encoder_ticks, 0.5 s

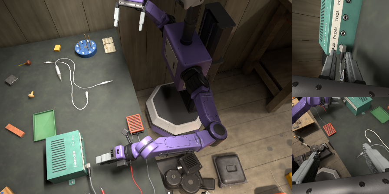R joints 135 3 124 56 66 122 -35, 386 86 370, 32 58 -75, 91 -41 7, 94. L joints 130 87 67 90 86 47 -108, 620 524 81, 91 -11 -40, -40 4 -92, 21. Torso joints 452. Base. Camera 515 812 981, -15 -51 -85, -96 27 1
3587,2087,3453,2681,2803,3437,1651,94,3527,3037,2810,3071,3024,2585,819,21,452,0,0,2048

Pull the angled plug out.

3587,2087,3453,2681,2803,3437,1651,94,3474,2973,2769,3004,2986,2448,968,21,452,0,0,2048
